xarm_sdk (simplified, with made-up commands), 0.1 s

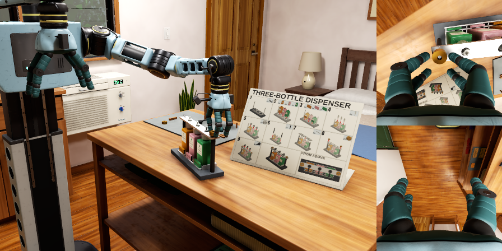R 555 -126 383, 0 0 -100, 0 100 0, 112, tips 19 -66 131, 19 66 131, -19 66 131, -19 -66 131. L 597 382 171, 0 0 -100, -90 43 0, 33, tips 19 25 131, 19 -25 131, -19 -24 131, -19 24 131. Base. Camera 1353 -445 548, -70 64 -31, 67 74 1
right.set_servo_cartesian([555.4, -125.5, 382.5, -180.0, 0.0, 179.9])
right.set_gripper_position(850)
right.move_thumb(18.6, -65.9, 131.1)
right.move_index(18.6, 65.7, 131.2)
right.move_middle(-18.6, 65.7, 131.2)
right.move_ring(-18.6, -65.7, 131.2)
left.set_servo_cartesian([597.2, 382.5, 170.7, 179.8, 0.2, -115.4])
left.set_gripper_position(254)
left.move_thumb(18.6, 24.6, 130.9)
left.move_index(18.6, -25.0, 131.3)
left.move_middle(-18.6, -24.0, 130.6)
left.move_ring(-18.6, 24.4, 131.0)
base.move(0.0, 0.0, 0.0)

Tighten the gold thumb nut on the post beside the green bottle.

right.set_servo_cartesian([555.4, -125.3, 382.6, -179.9, 0.0, 179.9])
left.set_servo_cartesian([596.0, 383.5, 170.1, 179.9, 0.3, -110.8])
left.set_gripper_position(256)
left.move_index(18.6, -24.9, 131.3)
left.move_middle(-18.6, -23.9, 130.7)
left.move_ring(-18.6, 24.4, 130.9)
base.move(-0.1, 0.0, 0.0)
